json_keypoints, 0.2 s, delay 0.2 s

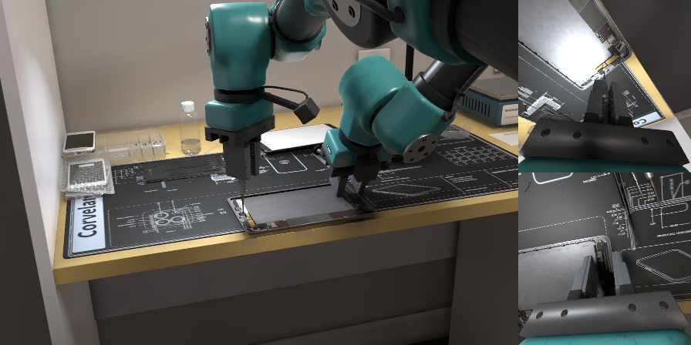R 809 -116 22, 45 -14 -88, -29 -96 0, 24. L 828 64 83, 0 0 -100, -38 92 0, 10. Camera 123 465 393, 80 -48 -37, -53 -85 -4
{"right": {"points": [754.7, -100.0, 127.2, 815.6, -95.1, 21.5, 802.9, -137.7, 21.6]}, "left": {"points": [828.0, 63.2, 203.1, 822.7, 77.4, 83.2, 834.1, 49.8, 83.1]}}

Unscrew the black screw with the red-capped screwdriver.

{"right": {"points": [754.7, -99.7, 127.1, 812.2, -106.6, 21.5, 806.4, -126.2, 21.6]}, "left": {"points": [828.5, 64.3, 199.1, 830.4, 74.1, 79.1, 827.1, 54.4, 79.1]}}
